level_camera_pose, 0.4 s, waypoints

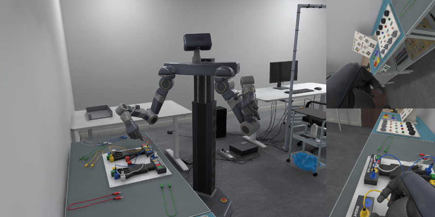R -164 567 1441, 49 87 7, 14 0 -99, 11, tips 16 29 124, 15 65 125, 7 43 74, -10 40 66, -21 39 60. L 463 375 1166, 43 76 -48, 75 0 67, 11, tips 15 -28 125, 15 -65 125, 7 -43 74, -10 -41 66, -21 -40 59. Base. Camera 1451, -1 25 97, 100 4 0
R459642610549587507514500401011t500500500i500500500m500500500r500500500l500500500 L616594542543576452575500567011t500500500i500500500m500500500r500500500l500500500 B500500500

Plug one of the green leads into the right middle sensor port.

R459642610549587507514500401010r500500499 L616594542543576452575500567012t500501499 B500501497
